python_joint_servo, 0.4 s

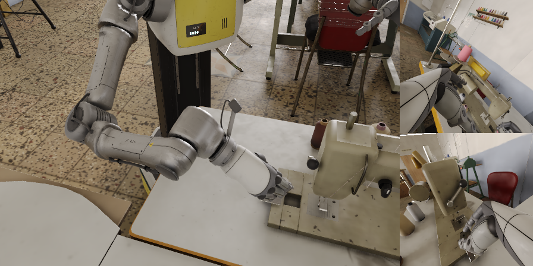R joints 40 41 -20 87 -109 58 -141, 702 -120 60, -3 72 -69, 100 2 -2, 8, tips 16 32 134, 17 65 135, 7 47 75, -11 44 67. L joints 24 96 -30 136 22 -21 150, 575 253 258, 34 -87 -36, -93 -37 2, 104, tips 9 10 133, 25 -112 135, 6 -113 135, -11 -113 131. Torso joints 546. Camera 1045 -483 610, -68 33 -66, 45 89 -2
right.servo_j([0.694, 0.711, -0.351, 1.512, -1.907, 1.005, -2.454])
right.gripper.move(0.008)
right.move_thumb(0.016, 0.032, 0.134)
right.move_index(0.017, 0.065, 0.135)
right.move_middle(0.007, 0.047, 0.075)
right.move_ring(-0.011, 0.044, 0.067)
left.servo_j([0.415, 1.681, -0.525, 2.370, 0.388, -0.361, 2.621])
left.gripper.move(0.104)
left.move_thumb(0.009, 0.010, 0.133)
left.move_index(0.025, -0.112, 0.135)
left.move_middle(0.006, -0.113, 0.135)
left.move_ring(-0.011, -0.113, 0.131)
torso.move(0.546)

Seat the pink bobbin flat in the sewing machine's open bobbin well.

right.servo_j([0.725, 0.668, -0.374, 1.417, -1.917, 0.966, -2.503])
right.gripper.move(0.000)
right.move_thumb(0.016, 0.037, 0.133)
right.move_index(0.018, 0.061, 0.134)
right.move_middle(0.007, 0.047, 0.076)
left.servo_j([0.413, 1.680, -0.524, 2.371, 0.387, -0.361, 2.621])
